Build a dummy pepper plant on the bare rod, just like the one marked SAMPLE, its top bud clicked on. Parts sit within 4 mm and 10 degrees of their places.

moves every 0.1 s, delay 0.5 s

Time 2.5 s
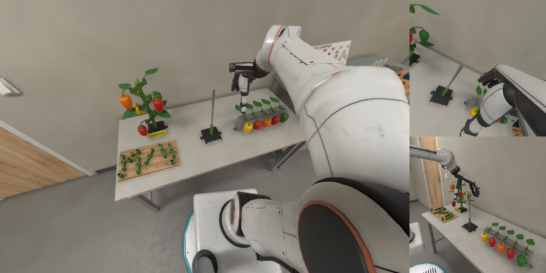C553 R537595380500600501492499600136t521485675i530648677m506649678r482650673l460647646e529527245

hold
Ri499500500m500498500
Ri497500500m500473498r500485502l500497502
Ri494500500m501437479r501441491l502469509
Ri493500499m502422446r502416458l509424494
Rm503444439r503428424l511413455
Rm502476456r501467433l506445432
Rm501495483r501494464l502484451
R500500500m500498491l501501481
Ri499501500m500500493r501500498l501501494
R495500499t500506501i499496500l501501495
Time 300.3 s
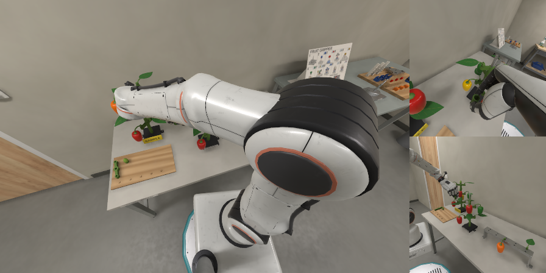C553 R465615370484594529586498552005t521548677i522586678m509564589r485561579l469559572e525526268

R543470512502505498500
R537475511502505498500
R528484509
R519491508501502499500
R510496506501502499500
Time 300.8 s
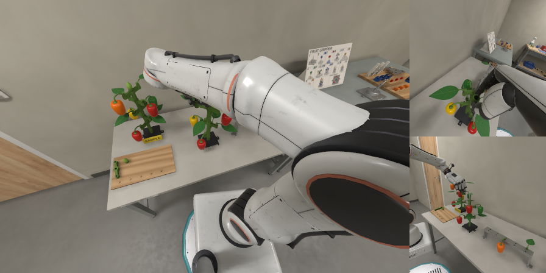C553 R495594380488594532590497543005t521548677i522586678m509564589r485561579l469559572e535526259

hold
hold
hold
hold
hold
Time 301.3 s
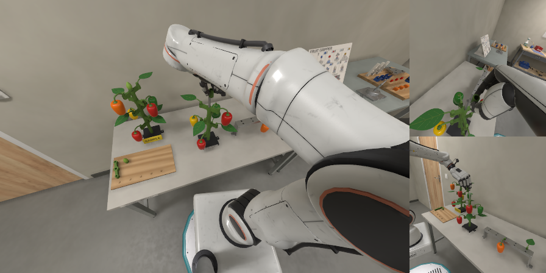C553 R505588384490594533592496540005t521548677i522586678m509564589r485561579l469559572e536526256

R500500501
R500500502
R499500503
R499500504500500501500
R499500505
R499500505
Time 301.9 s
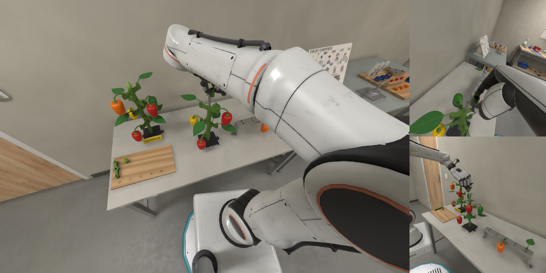C553 R506588384491594534592495539005t521548677i522586678m509564589r485561579l469559572e536526257

R498500504
R498500504500500501500
R499500504
R500502503
R500503501
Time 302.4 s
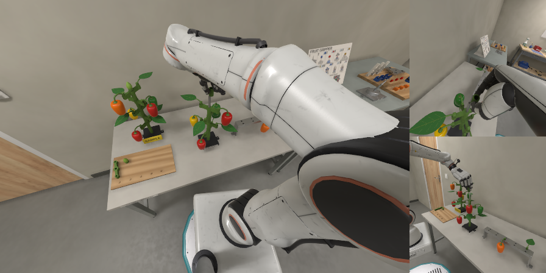C553 R505589386490594534592496539005t521548677i522586678m509564589r485561579l469559572e534526259

R501504500
R501504500
R501505500
R501505500
R501503499
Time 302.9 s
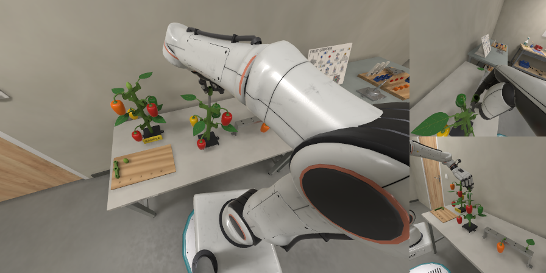C553 R504590388489594534592497539005t521548677i522586678m509564589r485561579l469559572e533526261

hold
hold
R501500500499500500500
R501506500
R500514500
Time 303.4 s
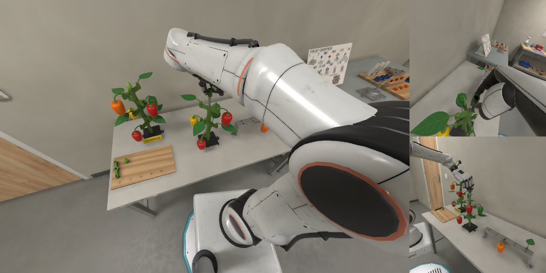C553 R504592389489594534592497539006t522548677i522586678m509564589r485561579l469559572e533526261

R501523499
R501528499
R501526499
R501521499
R501514499
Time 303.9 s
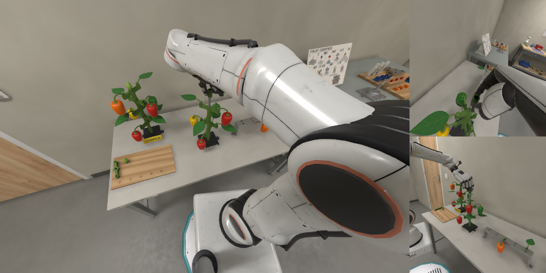C553 R504594389489594533592497539006t522548677i522586678m509564589r485561579l469559572e533526262

R501509500
hold
R501501499
R501500499
hold
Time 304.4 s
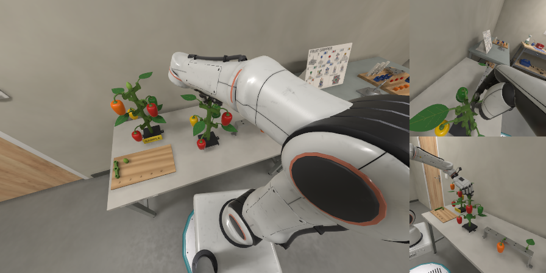C553 R504607388489594533592497539006t522548677i522586678m509564589r485561579l469559572e532526263

hold
R501499500t501507498i501494498
Rt500501500i500500501
Rt500499500i500501500
Rt500498500i500501500
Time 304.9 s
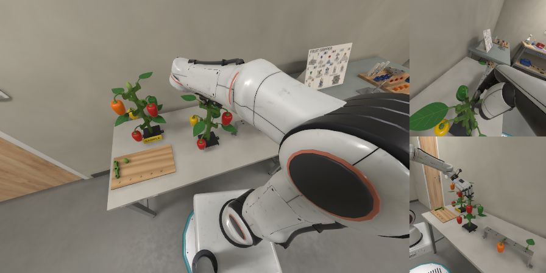C553 R504609388489594533592497539006t522548677i522586678m509564589r485561579l469559572e532526264

Rt500498500i499502499
Rt500497500i499503500
Rt500493500i499506500m500499506r500498505l501498505
R501496497t500495500m500499507r500498506
R503490494t500491500i500509500m500499505r501495506l500499504
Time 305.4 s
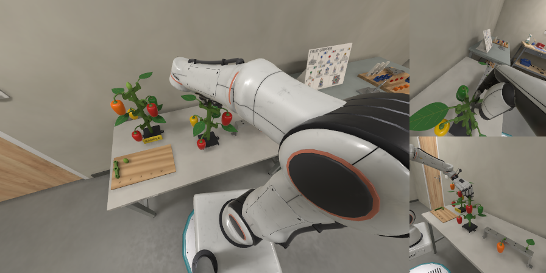C553 R504609389489594533592497539008t522546677i522588678m509564589r485561579l469559572e532526264

R505484489t500489500i500511500m499499509r500498507l501498506
R508481485i500508500r500499507l501499506
R507482482m500500507r500501505
R502488484500500500500m500500503r500500503
R492496484501500500500m500501503r500500502l500500502
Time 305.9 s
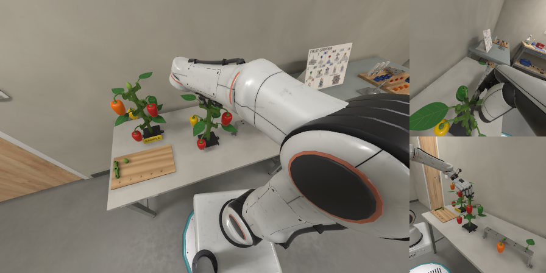C553 R504606387489594533592497539021t521537677i521597678m509562595r486557586l469557577e532526262

R479506482502500500500
R467514479503499500500r500500501
R457522477502499500500m500500501l501499501
R450526478501500500500
R447529480501500499500
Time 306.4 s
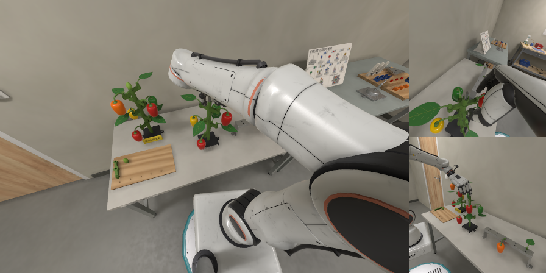C553 R505600379489593534592497539032t521530677i521604678m509561604r486557593l470556583e537526254

R447529482501500499500
R445529482500500499500
R444529482500500500500
R444529483500500500500
R445528484501500499500
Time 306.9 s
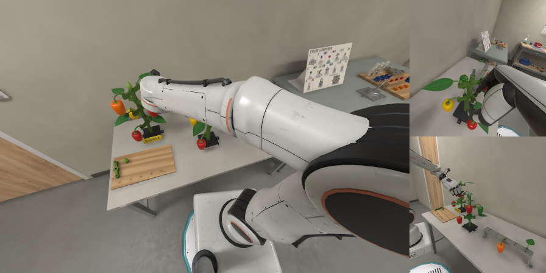C553 R481611368491592539592493539032t521529677i521604678m509562605r486557594l470555585e533526262

R445528484
R446528484501499500500
R447529484501499501500
R445531483501499501500
R447530484502499501500
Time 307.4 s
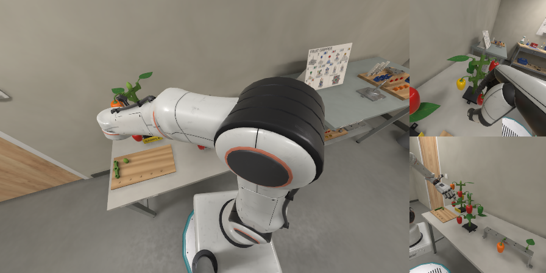C553 R451627359495591541592488537032t521529677i521604678m509562605r486557594l470555585e509530275

R448530484502498502500
R449532483501498503500
R449533482501498503500
R448533482501497504500
R448533483501497505500
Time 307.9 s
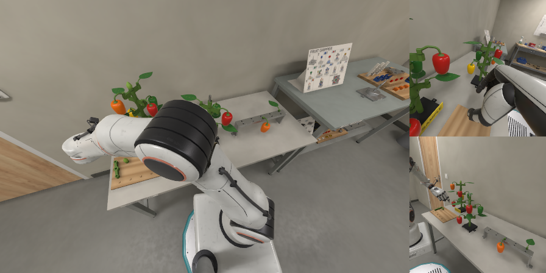C553 R419644350497589545592485536032t521529677i521604678m509562605r486557594l470555585e482543279

R449534483501497505500
R451532484501496506500t500506500i500495500
R453530485501496507500
R457526488501496507500i500495500
R465521491501495506500t500503499
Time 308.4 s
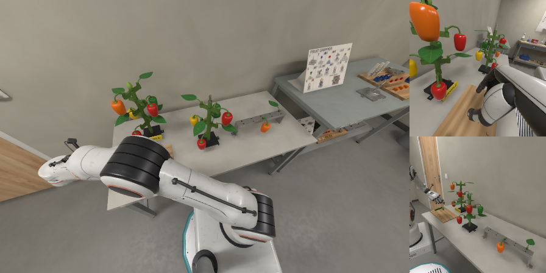C553 R393660341493588547592488537032t521529677i521604678m509562605r486557594l470555585e460564277

R474516494500496506500t500506499i500493499m500500497r500501498l500501498
R484512497500497505500t500501500i500498500m499500500r500501500l500501500
R491508499t500498500m500500501r500500501
R496504500l500500501
Rt500498500i499501500
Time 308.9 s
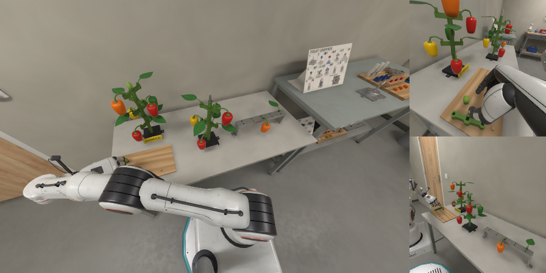C553 R369675334484586549591494541024t521535677i522599678m509562605r486557594l470555585e448589273

hold
hold
hold
R500506500
R500513500500501500500
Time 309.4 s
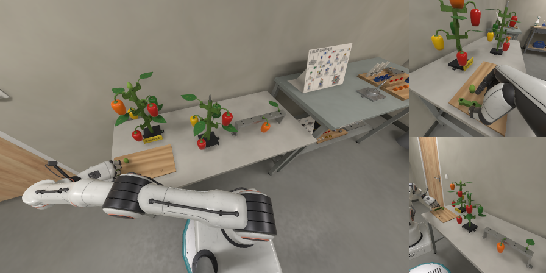C553 R364679333479585548590498543023t521535676i522598678m509561605r486557594l469556585e447594273

R501516501
R501514501
R501512500
R501510500
R501506500
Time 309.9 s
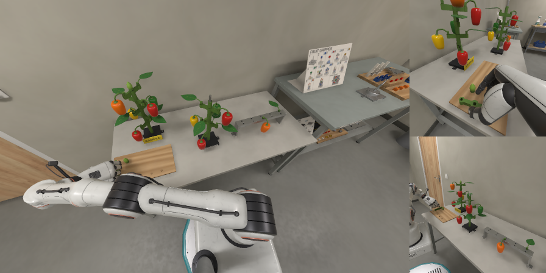C553 R364682333479585548590498543023t521535676i521598678m509562606r486557594l469556585e446597273

hold
hold
Rt500502500i500497500
Rt500504500i500495500
Rt500504500i500495500
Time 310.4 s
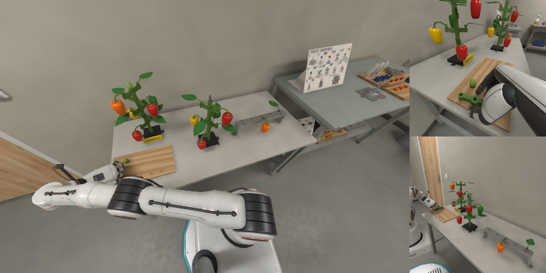C553 R364688334479585549590497543023t521535676i521598678m509562606r486557594l469556585e445601273

Rt500504500i500494500
Rt500503500i500494500
Rt500503500i500494500
Rt500499500i501494500
Ri501494500
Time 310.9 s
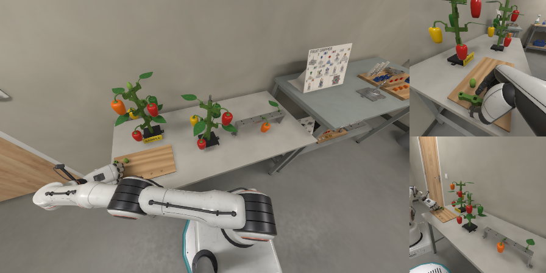C553 R364688334479585548590498543018t521538676i521594678m509562606r486557594l469556585e445601273

Rt500501500i500498500
Rt500506499i500495498m500500498r500500498l501500499
Rt501511498i501491497m500499495r500500496l501500496
Ri501492497r500500496
R501498500t500511498i501492498m500500495r500500496l501501496
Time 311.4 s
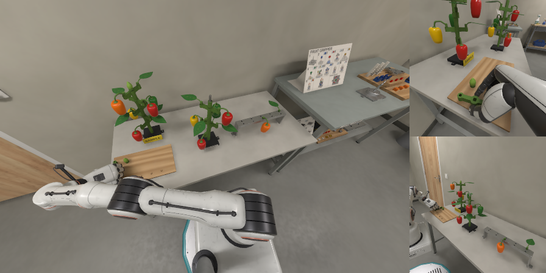C553 R364688334479585548590498543014t521539677i522586679m509562606r486557594l469556585e445601273

R501494500m500500495r500500496l501501496
R502489500i501492498r500500496
R502485500t501510498i502490497m500500496r500501496l500501497
R501483500m500500496r500501496l500501497
R500485500m500500496r500501496l500501497
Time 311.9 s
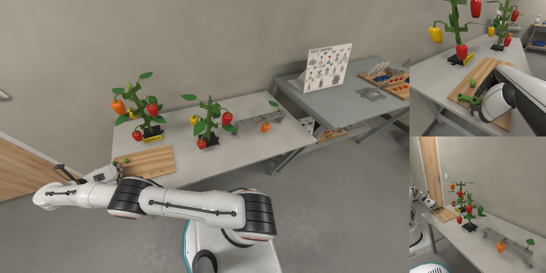C553 R364688334479585548590498543012t521540677i522584678m509561601r486557590l470556581e445601273

R501490500t501511497m500500496r500501496l500501497
R502495500m500501496l500501497
Ri501489497r499502498
Rm500502498r499502498l500501499
R501499500
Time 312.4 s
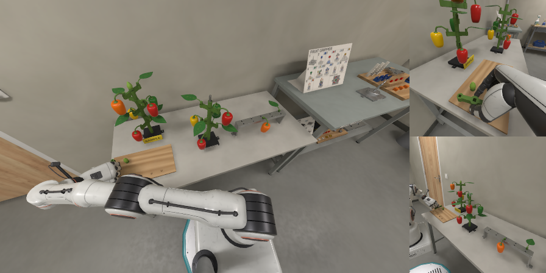C553 R363681334479585548590498543011t521541677i523585678m509562594r486558584l470558575e446597273

R502498500t502512497i502488496m500501499r500502499
R506492501500501499500
R511484502500502498500t502513497
R520475505500503496500
R530469508500505493500
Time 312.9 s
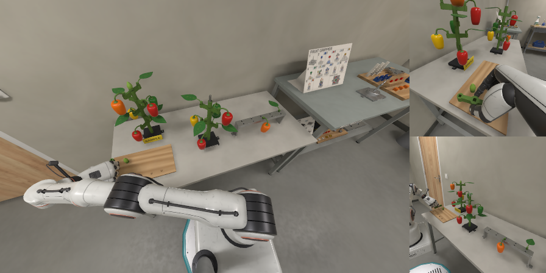C553 R364680334479585548590498543012t521541676i522585678m510564590r486560580l469560572e446596273

R539463510500507492500
R544459512501509492500
R546456512501510492500
R547457513500510492500
R548457513500510493500
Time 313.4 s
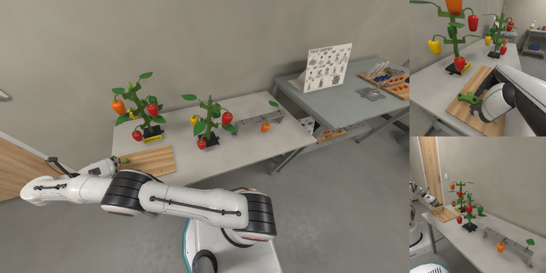C553 R374669336488586549592491538012t522541677i522585678m510564589r486561580l469560572e449586274

R548459513500511494500
R549458513500511495500
R550458513501511496500
R550460512501511497500
R551462513500512497500
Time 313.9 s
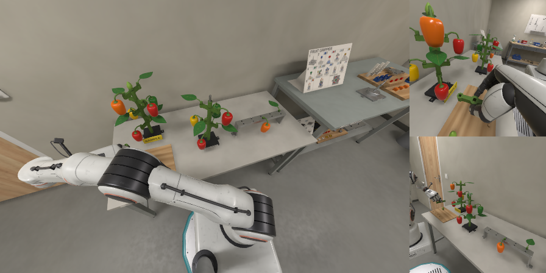C553 R397648342504587549595481525012t522541677i522585678m510564589r486561580l469560572e460566278

R552462513500512498500
R554462514501512499500
R555463514502512500500
R555464515502513500500
R555466516502513501500
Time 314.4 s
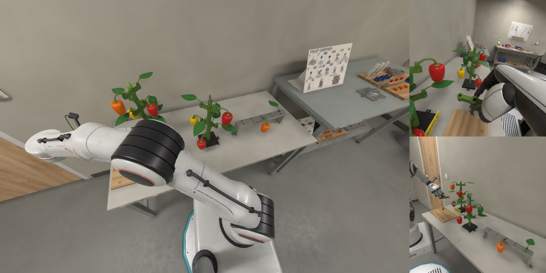C553 R424627348516587547597477508012t522541677i522585678m510564589r486561580l469560572e475549281

R556468517502513502500
R558468518503513503500
R556471519503513504500
R556474522504513504500
R556477525504513504500
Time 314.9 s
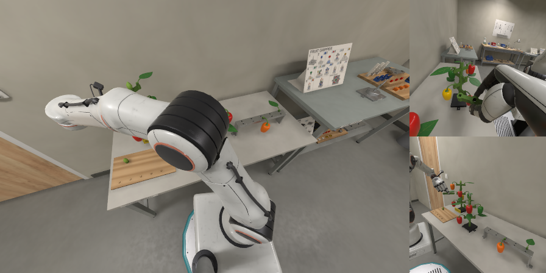C553 R453608356523586545597480488012t522541677i522585678m510564589r486561580l469560572e495536282

R554481528505512505500
R550485530505511505500
R542493528504510504500
R531500524503507503500
R521504518503504501500
